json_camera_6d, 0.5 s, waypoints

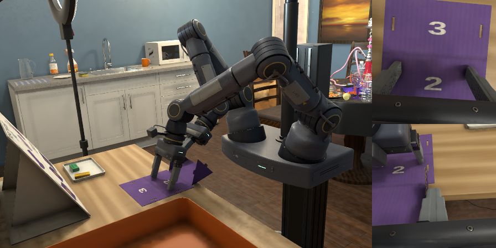R -24 102 1153, -65 71 -27, -56 -21 80, 0. L -75 176 1032, -27 96 7, -55 -21 81, 100. Base. Camera 473, -6 -96 -28
{"right": {"position": [-0.024, 0.102, 1.153], "rotation": [-0.518, -0.668, -0.535, -0.561, -0.208, 0.802], "gripper": 0.000}, "left": {"position": [-0.075, 0.176, 1.032], "rotation": [-0.794, -0.179, -0.582, -0.547, -0.208, 0.811], "gripper": 0.100}, "base": [0.000, 0.000, 0.000]}

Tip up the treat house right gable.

{"right": {"position": [-0.006, 0.132, 1.112], "rotation": [-0.518, -0.667, -0.535, -0.561, -0.207, 0.801], "gripper": 0.000}, "left": {"position": [-0.073, 0.181, 1.034], "rotation": [-0.797, -0.171, -0.579, -0.545, -0.207, 0.812], "gripper": 0.100}, "base": [0.000, 0.000, 0.000]}
